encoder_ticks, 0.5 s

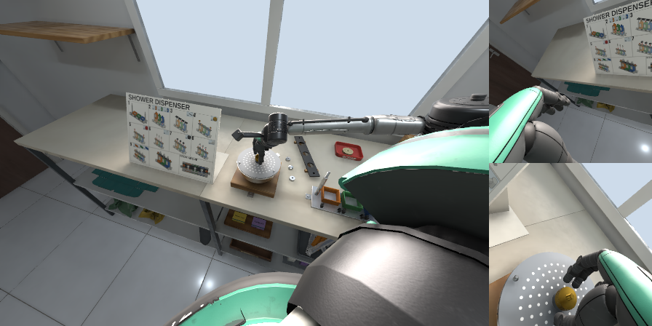R joints 68 82 -85 125 39 -68 82, 431 -334 120, -1 0 -100, 90 -43 -1, 42, tips 15 18 124, 24 75 125, 6 76 125, -10 41 61, -22 40 55. L joints 89 66 -53 132 79 -100 60, 380 196 391, 0 0 -100, -100 0 0, 96, tips 15 12 123, 21 -106 124, 4 -106 125, -13 -107 122, -28 -104 102. Torso joints 357. Base. Head -32 45. Camera 82 -43 556, 58 -37 -72, -53 -85 2
2826,2977,1081,3470,2496,1272,2978,42,15,18,124,24,75,125,6,76,125,-10,41,61,-22,40,55,3064,2800,1447,3555,2948,909,2735,96,15,12,123,21,-106,124,4,-106,125,-13,-107,122,-28,-104,102,357,0,0,2048,1685,2560

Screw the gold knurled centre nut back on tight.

2809,3065,1102,3368,2942,1625,2100,43,15,18,124,24,75,125,6,75,125,-10,41,65,-21,39,59,3064,2800,1447,3555,2947,908,2735,96,15,12,123,21,-106,124,4,-106,125,-13,-107,122,-28,-104,102,357,0,0,2048,1685,2559
